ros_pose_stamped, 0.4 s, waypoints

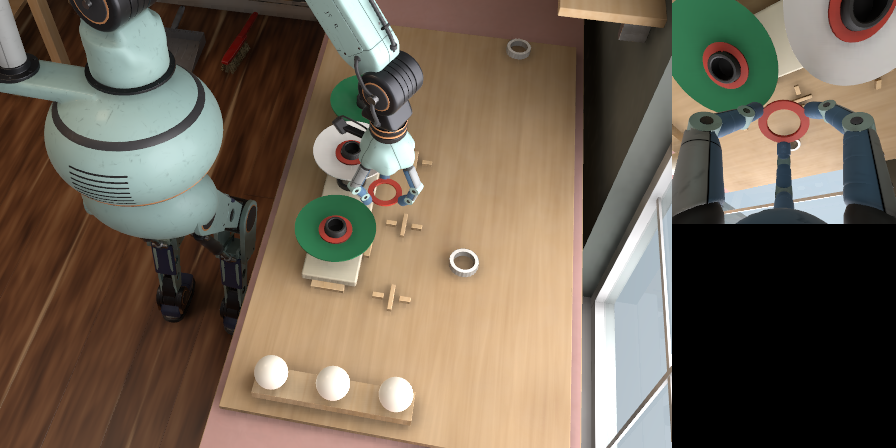R -181 -512 145, -1 -1 -100, 66 -75 0, 53, tips 0 -34 146, 30 17 146, -30 17 146. Base. Camera -1001 -625 1187, 57 14 -81, 23 -97 -1
pose: {position: {x: -0.1807, y: -0.5124, z: 0.1455}, orientation: {x: 0.936, y: 0.351, z: -0.006, w: 0.005}}
gripper: {position: 0.0527}
thumb: {thumb_x: 0.0000, thumb_y: -0.0344, thumb_z: 0.1456}
index: {index_x: 0.0298, index_y: 0.0169, index_z: 0.1458}
middle: {middle_x: -0.0299, middle_y: 0.0170, middle_z: 0.1459}
base: {forward: 0.0000, left: 0.0000, turn_left: 0.000}

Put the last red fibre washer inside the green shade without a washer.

pose: {position: {x: -0.0311, y: -0.4625, z: 0.1701}, orientation: {x: 0.895, y: 0.446, z: 0.001, w: 0.005}}
gripper: {position: 0.0373}
thumb: {thumb_x: 0.0000, thumb_y: -0.0189, thumb_z: 0.1406}
index: {index_x: 0.0093, index_y: 0.0058, index_z: 0.1378}
middle: {middle_x: -0.0103, middle_y: 0.0055, middle_z: 0.1384}
